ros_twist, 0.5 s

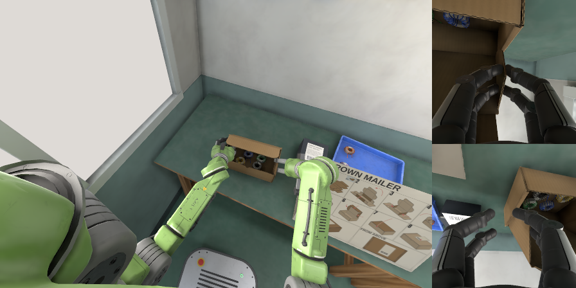R 532 -175 926, 55 6 -83, -11 99 0, 26, tips 18 -21 146, 18 21 147, -18 50 149, -18 -20 147. L 588 98 917, 88 2 -47, -6 99 -8, 0, tips 18 5 147, 18 -8 147, -18 -14 147, -18 1 144. Base. Camera 103 19 1575, 57 16 -81, 26 -96 0

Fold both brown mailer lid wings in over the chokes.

right_twist: {linear: {x: -0.013, y: 0.024, z: 0.155}, angular: {x: -0.29, y: 0.33, z: 0.98}}
right_gripper: {position: 0.033}
right_thumb: {thumb_x: 0.000, thumb_y: 0.000, thumb_z: 0.000}
right_index: {index_x: 0.000, index_y: 0.000, index_z: 0.000}
right_middle: {middle_x: 0.000, middle_y: -0.042, middle_z: -0.020}
right_ring: {ring_x: 0.000, ring_y: 0.000, ring_z: 0.000}
left_twist: {linear: {x: 0.000, y: 0.000, z: 0.000}, angular: {x: 0.00, y: 0.00, z: 0.00}}
left_gripper: {position: 0.000}
left_thumb: {thumb_x: 0.000, thumb_y: 0.000, thumb_z: 0.000}
left_index: {index_x: 0.000, index_y: 0.000, index_z: 0.000}
left_middle: {middle_x: 0.000, middle_y: 0.000, middle_z: 0.000}
left_ring: {ring_x: 0.000, ring_y: -0.010, ring_z: -0.005}
cmd_vel: {linear: {x: 0.000, y: 0.000}, angular: {z: 0.000}}
